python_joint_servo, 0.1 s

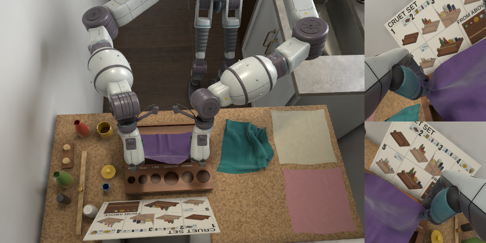R joints 107 54 -67 79 69 -67 21, 905 -421 162, 1 1 -100, 100 4 1, 0, tips 17 46 153, 30 59 153, 6 62 154. L joints 127 2 -103 68 69 -69 74, 888 -206 143, 0 0 -100, -100 -2 0, 0, tips 19 -51 154, 31 -64 155, 5 -62 154. Torso joints 437. Base. Camera 1214 -303 1214, -40 4 -91, 3 100 3
right.servo_j([1.859, 0.950, -1.177, 1.378, 1.196, -1.165, 0.373])
right.gripper.move(0.000)
right.move_thumb(0.017, 0.046, 0.153)
right.move_index(0.030, 0.059, 0.153)
right.move_middle(0.006, 0.062, 0.154)
left.servo_j([2.225, 0.030, -1.801, 1.179, 1.197, -1.198, 1.292])
left.gripper.move(0.000)
left.move_thumb(0.019, -0.051, 0.154)
left.move_index(0.031, -0.064, 0.155)
left.move_middle(0.005, -0.062, 0.154)
torso.move(0.437)
base.move(0.000, 0.000, 0.000)

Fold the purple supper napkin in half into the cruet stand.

right.servo_j([1.856, 0.950, -1.177, 1.378, 1.195, -1.162, 0.374])
right.move_thumb(0.022, 0.060, 0.150)
right.move_index(0.029, 0.053, 0.151)
right.move_middle(0.006, 0.060, 0.153)
left.servo_j([2.222, 0.030, -1.802, 1.178, 1.194, -1.196, 1.293])
left.move_thumb(0.022, -0.065, 0.149)
left.move_index(0.029, -0.052, 0.151)
left.move_middle(0.006, -0.057, 0.152)
